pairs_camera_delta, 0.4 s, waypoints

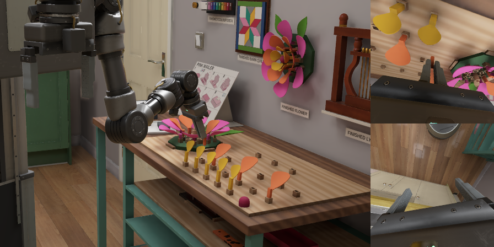R -210 -48 921, -2 97 23, 59 -17 79, 110. L 59 38 1913, 30 87 38, -47 -21 86, 10. Base. Camera 1432, 2 -97 -23

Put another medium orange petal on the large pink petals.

R: position x=+0 y=+0 z=+0 | L: position x=+7 y=-67 z=+100 rotation rx=+4.6 ry=-7.0 rz=-8.8 | base forward=+0 left=+0 turn_left=+0.0
